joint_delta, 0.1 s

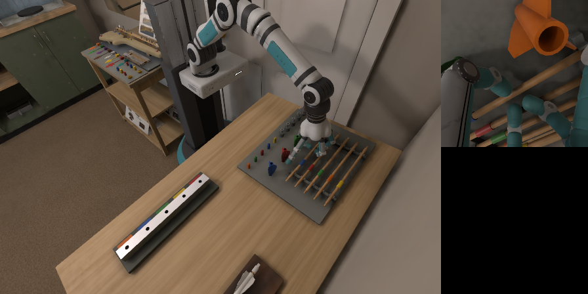R joints 1 42 77 2 52 -8, 742 -7 28, 17 2 -99, 98 10 17, 19, tips 0 -18 132, 113 -37 129, 11 14 133, -10 14 132, -113 -37 129. Torso joints 530. Base. Camera 977 -563 718, -55 34 -76, 63 76 -11

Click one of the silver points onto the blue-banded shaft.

R500503503500493499499t500501500i500500500m499499500r501499500l500500500 B500500500
